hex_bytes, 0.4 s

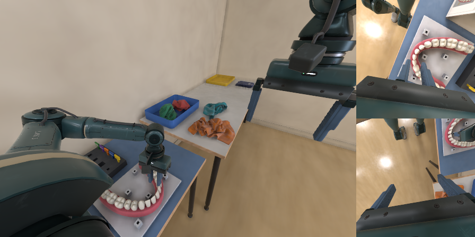R 219 152 230, 0 100 0, -82 0 58, 110. L -91 478 312, -6 98 -16, -93 0 37, 27. Base. Camera 645, 0 52 85, 100 0 0

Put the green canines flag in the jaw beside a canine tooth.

8008008008008008000008A6803465800800800C13800800800
